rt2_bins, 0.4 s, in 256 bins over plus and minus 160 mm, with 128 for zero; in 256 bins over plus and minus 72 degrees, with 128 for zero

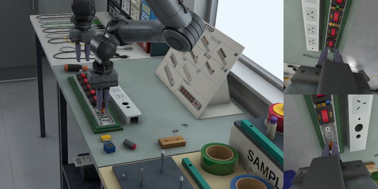R 97 3 65, 0 0 -100, 100 -1 0, 10. L 100 300 120, 0 0 -100, -100 1 0, 25. Base. Camera -280 -1317 786, 33 83 -44, 94 -34 5

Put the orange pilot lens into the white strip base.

0 128 127 126 128 128 128 255 128 128 128 128 128 128 188 128 128 128
